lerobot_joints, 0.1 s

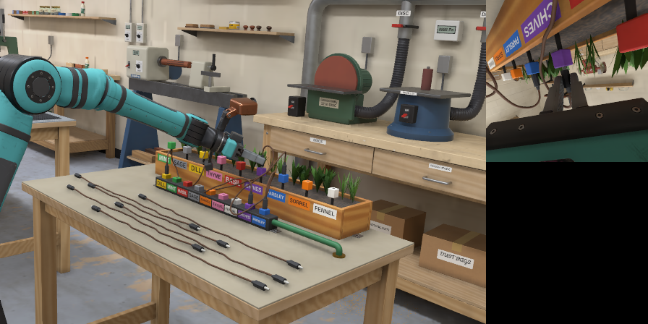R joints 3 20 91 -81 41 97, 979 -188 150, 64 -68 -36, 73 69 0, 13. Camera -398 -1068 505, 81 55 -22, 57 -82 6
{"j1.pos": 2.7, "j2.pos": 19.8, "j3.pos": 90.6, "j4.pos": -80.7, "j5.pos": 40.9, "j6.pos": 97.2, "grip.pos": 11}

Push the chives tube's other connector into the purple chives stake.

{"j1.pos": 2.7, "j2.pos": 20.2, "j3.pos": 91.1, "j4.pos": -80.3, "j5.pos": 40.6, "j6.pos": 97.4, "grip.pos": 0}
